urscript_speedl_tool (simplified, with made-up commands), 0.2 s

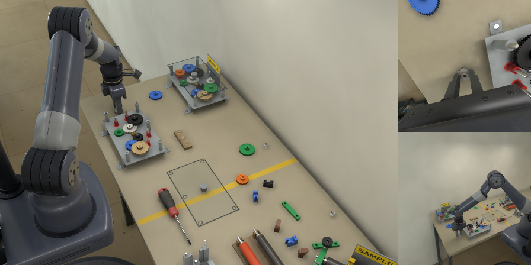R -300 1064 1228, 0 100 -1, 45 -1 -89, 24. Base. Camera 1907, 0 70 72, 100 1 0

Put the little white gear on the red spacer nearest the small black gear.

speedl(in_tool([0.000, 0.000, 0.000, 0.00, 0.00, 0.00]), a=5)
rq_move(255)
set_base([0.000, 0.000, 0.00])
